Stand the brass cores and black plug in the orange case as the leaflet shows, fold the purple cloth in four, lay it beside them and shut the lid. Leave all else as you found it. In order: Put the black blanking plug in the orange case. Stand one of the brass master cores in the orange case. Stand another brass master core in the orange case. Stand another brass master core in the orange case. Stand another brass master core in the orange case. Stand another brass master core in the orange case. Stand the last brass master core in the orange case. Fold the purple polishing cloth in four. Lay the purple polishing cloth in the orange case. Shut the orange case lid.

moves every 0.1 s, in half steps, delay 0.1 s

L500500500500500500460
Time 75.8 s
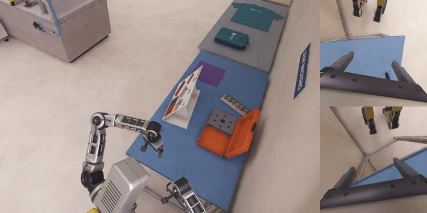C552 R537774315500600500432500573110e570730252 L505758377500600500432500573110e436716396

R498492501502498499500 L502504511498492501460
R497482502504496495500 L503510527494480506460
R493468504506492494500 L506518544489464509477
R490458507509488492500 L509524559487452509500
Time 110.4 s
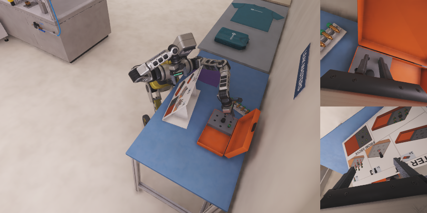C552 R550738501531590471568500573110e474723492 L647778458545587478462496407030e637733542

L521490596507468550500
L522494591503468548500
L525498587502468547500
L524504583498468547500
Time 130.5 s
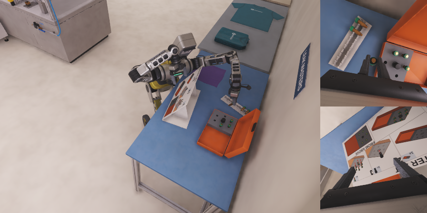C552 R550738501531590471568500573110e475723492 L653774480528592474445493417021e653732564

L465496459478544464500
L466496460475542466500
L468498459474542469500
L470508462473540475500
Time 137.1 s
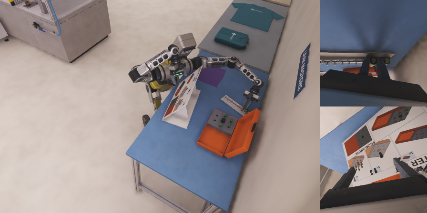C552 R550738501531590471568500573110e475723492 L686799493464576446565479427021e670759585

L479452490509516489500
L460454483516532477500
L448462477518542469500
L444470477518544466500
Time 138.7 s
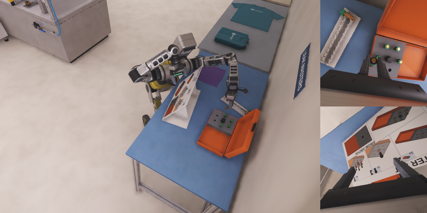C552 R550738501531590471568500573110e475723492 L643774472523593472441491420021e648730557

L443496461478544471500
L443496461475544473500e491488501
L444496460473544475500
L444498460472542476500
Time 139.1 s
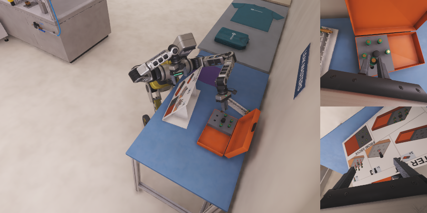C552 R550738501531590471568500573110e475723492 L629773462529578444414497450021e646728557

L449510464471538481500
L456524470474534486500
L474532483486520493500
L492536496494506499500
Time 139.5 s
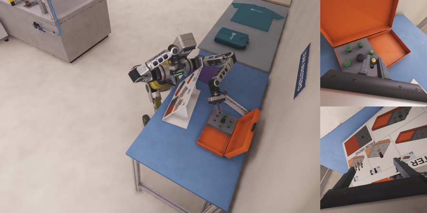C552 R550738501531590471568500573110e475723492 L620777456522564426404500471021e648731555

L500522500
L500508500500500500500
hold
hold
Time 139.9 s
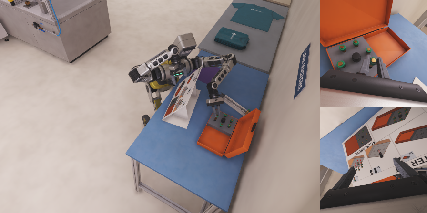C552 R550738501531590471568500573110e475723492 L619780456522563425404500472021e648732555

L501510502499500498500
L502518503
L502522503e501502497
L501524502
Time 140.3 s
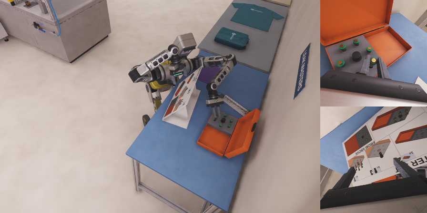C552 R550738501531590471568500573110e475722492 L620784456522562425404500472021e649733555

L498524501
L500526500
L502520499
L500514500500500500510
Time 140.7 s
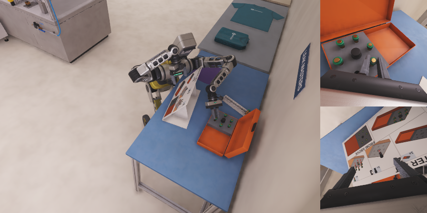C552 R550738501531590471568500573110e474722492 L619789456522562425404500472021e649735553

L500508500499500498509
hold
hold
L500496500
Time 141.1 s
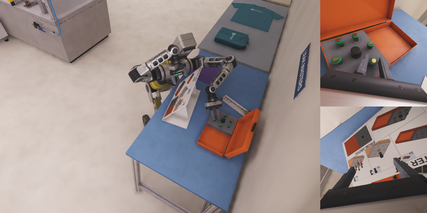C552 R550738501531590471568500573110e474722492 L619790456522562425404501472030e649736553

L500478500
L504458502501498502500
L525450512512486507500
L546454522523472513500e487470516
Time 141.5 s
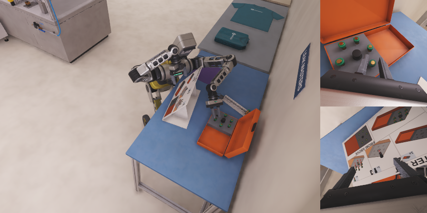C552 R550738501531590471568500573110e474722492 L623781458525567430406499465030e649732555

L558470529529464519500
L564484534530462523500
L568490536531460528500
L567490535527458530500
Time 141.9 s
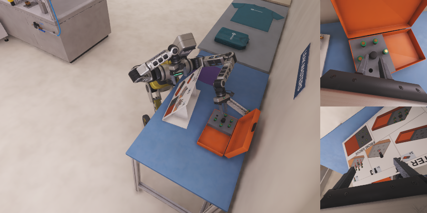C552 R550738501531590471568500573110e475723492 L638777466528585456422493438030e648730557

L564490534523458530500
L564492534520458533500
L566496533516458535500
L565500529515458536500
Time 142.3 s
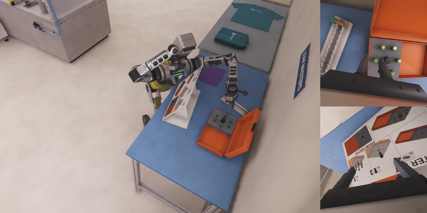C552 R550738501531590471568500573110e475723492 L650776472517595474444487418030e650733557

L564504527512458535500
L561508526507458536500
L560512525505456535500
L561514522502456535500
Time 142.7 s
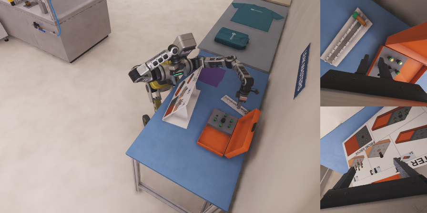C552 R550738501531590471568500573110e475723492 L665778478493598483483482403030e654739557

L559516520497456536500
L558516521495456535500
L559516523492456534500
L558516521491456533500
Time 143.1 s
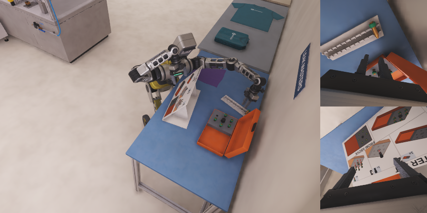C552 R550738501531590471568500573110e474723492 L677781483476594474518478404030e659746560

L559516520488456532500
L559514520484456530500
L558518521483456528500
L549524520483460526500
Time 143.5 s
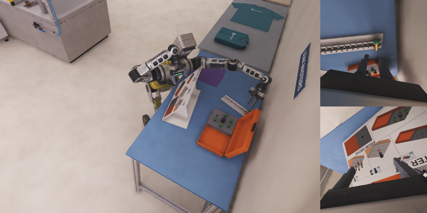C552 R550738501531590471568500573110e474723492 L690784487467583454554477419030e665753569

L532532512488476515500
L512534504494492506500e508512519
L500522500498498501500
hold
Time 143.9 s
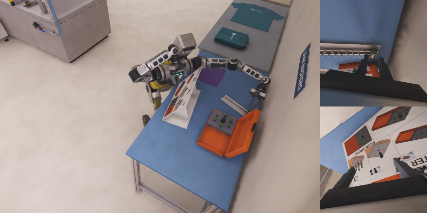C552 R550738501531590471568500573110e474723492 L694791489467577446564477427030e667756575

hold
hold
L497520488
L494540480
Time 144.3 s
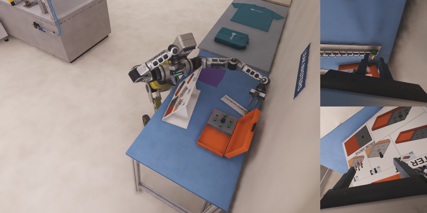C552 R550738501531590471568500573110e475723492 L693794488467577446564477427030e667757574

L495542482
L497528488
L498516494
L499510496500500500471
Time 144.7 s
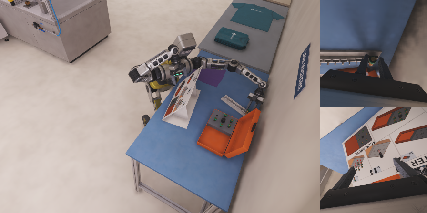C552 R550738501531590471568500573110e474723492 L693799485467577446564477427030e667760572

hold
hold
hold
L500498500
L500480500
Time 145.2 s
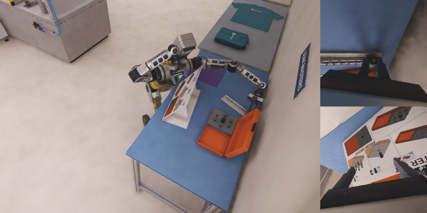C552 R550738501531590471568500573110e474723492 L693799485467577446564477427021e667760572

L494460499502504499500
L479454497508518490500
L463458496514532478500
L454464492517540472500
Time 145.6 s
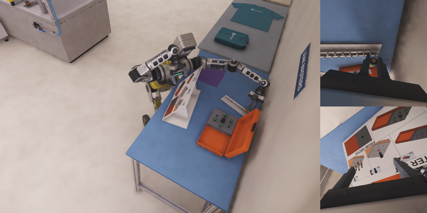C552 R550738501531590471568500573110e475723492 L689791484467583455552476418021e665754567

L451470492516544470500
L448474491515544468500
L447476492512544468500
L450474493509542467500
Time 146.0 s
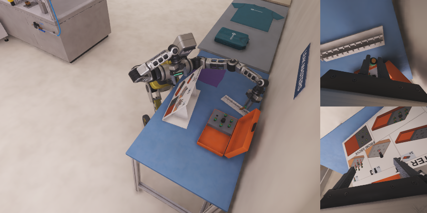C552 R550738501531590471568500573110e475723492 L676784482479595477511479403021e660747560

L450474493507542467500
L447474492504544466500
L447474492501544466500
L448476491498542465500
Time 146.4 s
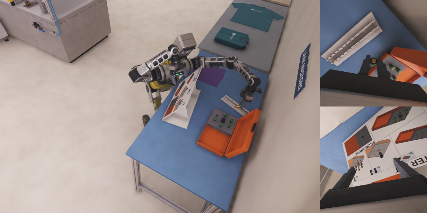C552 R550738501531590471568500573110e475723492 L666779481496598483478482404021e656739560

L449478489494542466500e486466512
L448482487492544467500
L448484487489544466500
L448490484486544468500
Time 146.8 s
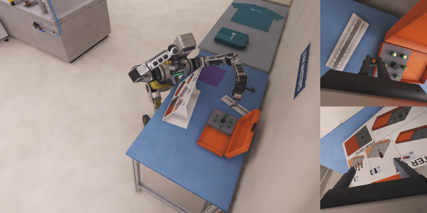C552 R550738501531590471568500573110e475723492 L654775478516595475444488418021e654733563

L449492481484544472500
L448496480482544473500
L448496480478544474500
L448496480474544476500
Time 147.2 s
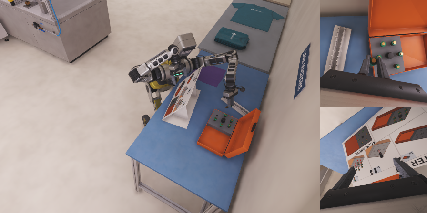C552 R550738501531590471568500573110e475723492 L643774474524586455418493444021e654732566

L449496479474544479500
L448496480472544480500
L448498480470542484500e515512519
L453510481471538488500e516518516
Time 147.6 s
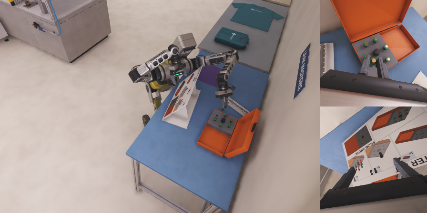C552 R550738501531590471568500573110e475723492 L630773469515568428402499479021e657734570

L461524485476532492500
L477534491486520497500
L493534497
L500522500
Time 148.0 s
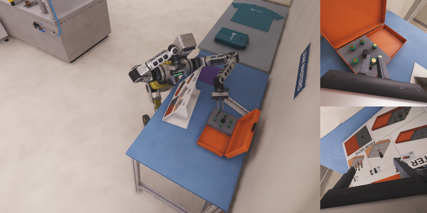C552 R550738501531590471568500573110e475723492 L626779467507561421400500491021e660739571

L500508500500500500500
hold
hold
L501510502
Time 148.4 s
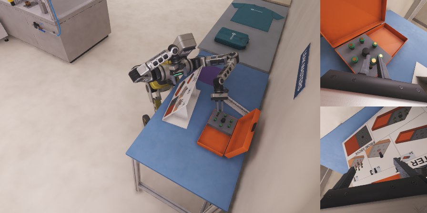C552 R550738501531590471568500573110e475723492 L626780467507561421400500491021e660739571

L499520503
L498524501
L500522500
L500524500
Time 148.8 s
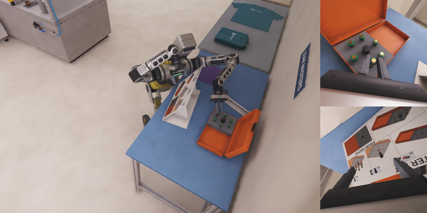C552 R550738501531590471568500573110e475723492 L626785467507561421400500491021e661742570

L500524500e501504494
L500522500
L500514500499500498510
L500508500500500500509
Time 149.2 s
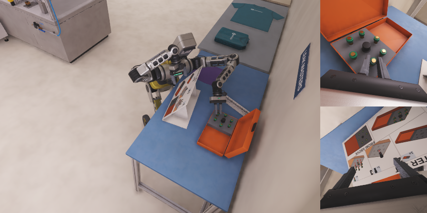C552 R550738501531590471568500573110e474722492 L625790467507560421400500491022e662743569

hold
hold
L502494499
L502462499
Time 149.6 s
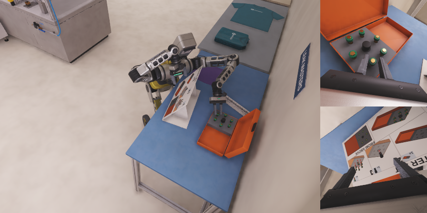C552 R550738501531590471568500573110e474723492 L626788467507561421400500491030e662743569

L500432500
L498448501
hold
hold
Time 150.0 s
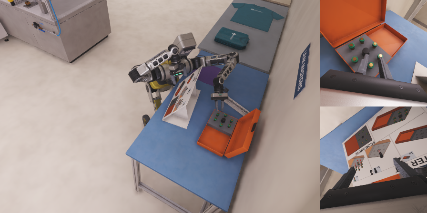C552 R550738501531590471568500573110e474723492 L626780467507561421400500491030e661739571

hold
B499500501
B495500507
B488500518
B478499531
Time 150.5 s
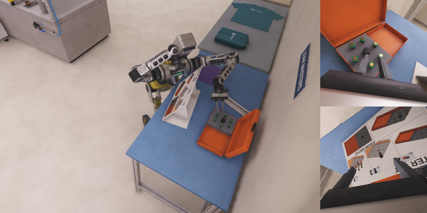C552 R551738504532590472566500575110e476722493 L627780471509561421401500488030e660739576

L501498504 B469499543
R499498503 L501498504 B462498554
L502498503 B457498562
R501500502 B453497568
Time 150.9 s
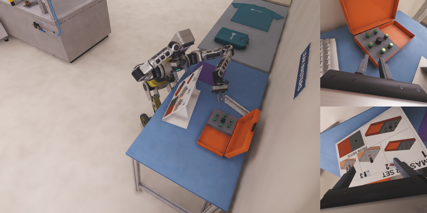C552 R555738518535590476556500583110e482722497 L635780496520561423403500475030e651740609

B450497572
B449496574
B449496573
L500500500 B451497570
